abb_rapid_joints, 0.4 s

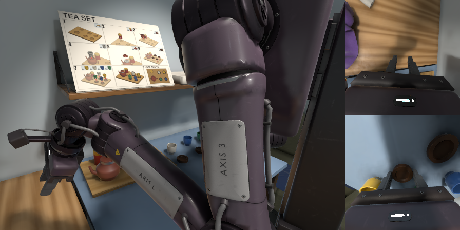R joints -11 -5 43 101 -17 -79 20, 329 -468 18, 11 -12 -99, 72 69 0, 57. L joints -21 11 3 131 31 -82 -136, 414 346 190, 45 24 -86, 87 -34 36, 30. Torso joints 805. Base. Camera -45 486 502, 55 -78 -31, -81 -59 5
T_ROB_R: MoveAbsJ [-10.6,-4.8,43.0,100.7,-17.1,-79.4,20.3], vmax, fine, tool0;
T_ROB_R: g_MoveTo 56.7;
T_ROB_L: MoveAbsJ [-21.2,10.8,3.3,130.9,31.4,-81.9,-135.9], vmax, fine, tool0;
T_ROB_L: g_MoveTo 29.5;
Set_torso [805.3];
Set_base [0.0,0.0,0.0];

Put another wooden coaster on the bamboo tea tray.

T_ROB_R: MoveAbsJ [-10.1,-6.1,43.8,104.8,-18.0,-83.3,19.7], vmax, fine, tool0;
T_ROB_R: g_MoveTo 50.3;
